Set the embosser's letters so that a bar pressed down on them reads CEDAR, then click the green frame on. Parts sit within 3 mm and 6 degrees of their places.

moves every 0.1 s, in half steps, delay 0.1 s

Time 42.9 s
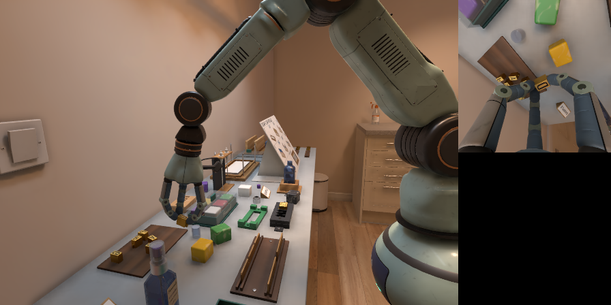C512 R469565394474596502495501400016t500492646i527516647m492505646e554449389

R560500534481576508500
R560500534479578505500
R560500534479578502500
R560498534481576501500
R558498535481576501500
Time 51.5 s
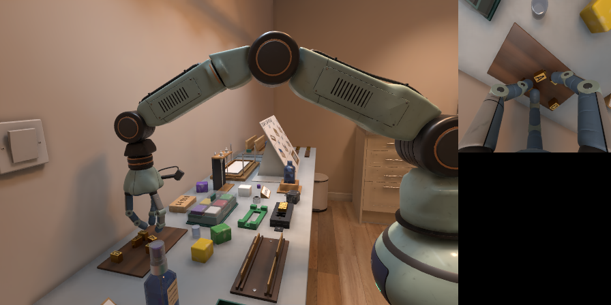C512 R442578403501600500482500402026t500488646i534520646m490506647e522485394

R497506499
hold
hold
Rt500502500m501499500
hold
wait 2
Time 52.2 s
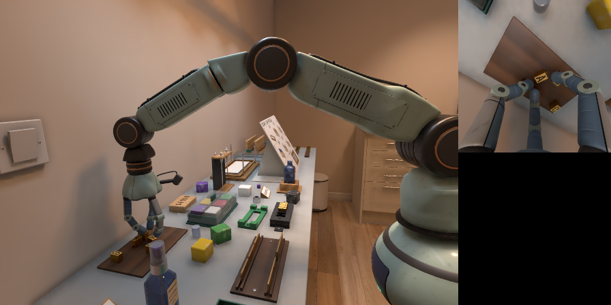C512 R442579403500600500482500402024t500490646i534520646m491505647e522485394

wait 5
R501510502500502500500
R501518502500504500500
R501518502
R500512500
R500506500
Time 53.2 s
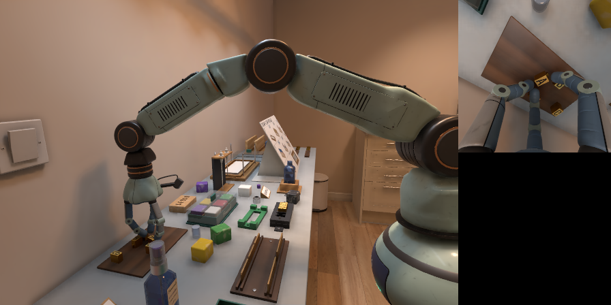C512 R442582404500600500480500402024t500490646i534520646m491505647e522486394

R500504500
R503502498
R505502497
R505500494
R504500495m501500500
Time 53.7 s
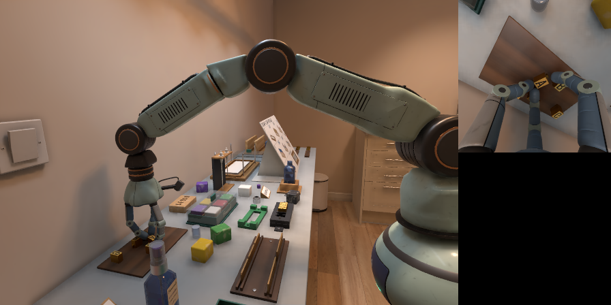C512 R443583403500600500480500402023t500490646i534520646m491505647e522486394

hold
R502500499
hold
hold
hold
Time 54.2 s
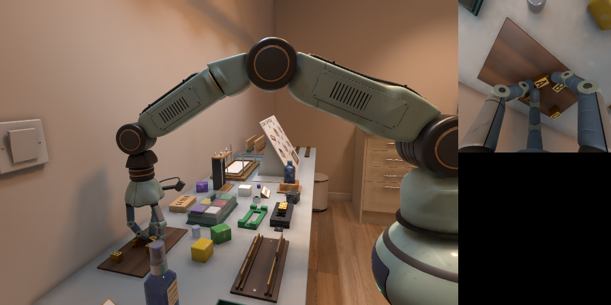C512 R443583403500600500480500402023t500490646i534520646m492505647e522485393

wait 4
R500502500500498500500
R500504500500496500500
R500506500
R500508500
R500506500m499500500
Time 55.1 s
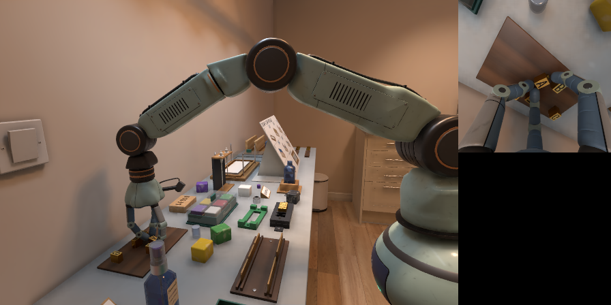C512 R443584403500600500482500402023t500490646i534520646m492505647e522486394

hold
hold
Rt500502500i492495500m502499500
hold
hold
Ri496498500
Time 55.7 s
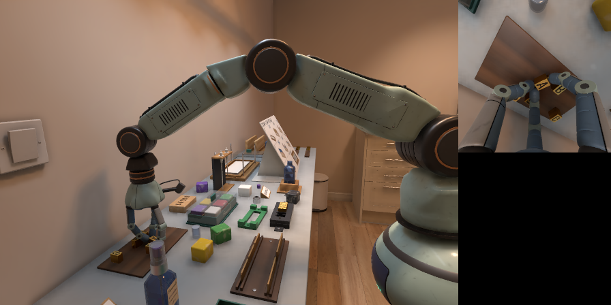C512 R443584403500600500482500402018t500491647i529516647m492504647e522486394

Rt500502500i494497500m502499499
Rt500503500i492496500m503499499
Rt500504499i490495498m504499498
Ri489494497m505500498
Rt500504497i488493495m506500497
Rt500504496i488493494m507500497
